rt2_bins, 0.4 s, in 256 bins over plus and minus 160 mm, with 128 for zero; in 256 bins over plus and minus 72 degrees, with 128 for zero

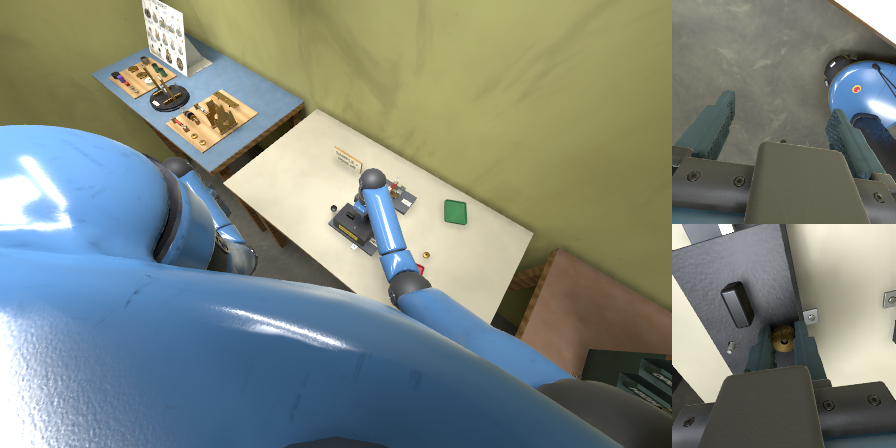R 493 72 95, 0 0 -100, 94 -35 0, 22. L 299 596 123, 0 0 -100, 0 -100 0, 94. Base. Camera 86 23 855, 40 16 -90, 38 -93 0

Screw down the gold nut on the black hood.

0 128 128 128 128 128 50 254 128 128 128 128 128 128 0 128 128 128
